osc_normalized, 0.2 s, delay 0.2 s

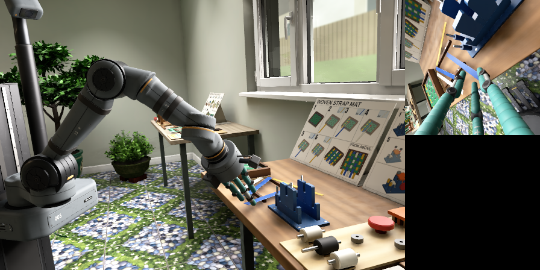R 661 181 44, 27 57 -78, 54 -76 -36, 34. Base. Camera 809 -665 384, -30 94 -17, 95 29 -8

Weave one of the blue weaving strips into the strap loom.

[0.004, 0.007, -0.019, 0.000, 0.000, 0.000, 0.47, 0.000, 0.000, 0.000]
